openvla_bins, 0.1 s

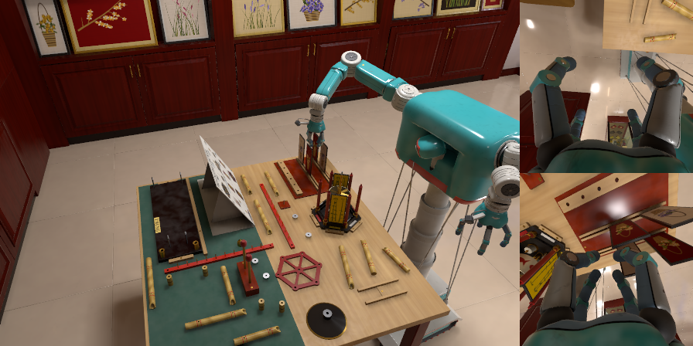R 264 -145 1797, 2 80 60, 75 -40 52, 30, tips 0 -22 123, 22 0 123, 0 22 123, -21 0 123. L 664 194 1125, 2 80 60, -91 -23 34, 106, tips 0 60 123, 59 0 123, 0 -60 124, -60 0 123. Base. Camera 1178, -2 -80 -59

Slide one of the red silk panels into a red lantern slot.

123 125 140 127 108 113 61 128 128 128 128 128 128 128 128 128 128 128 128 128 128 128 128 128 128 215 128 128 128 128 128 128 128 128 128 128 128 128 128 128 128
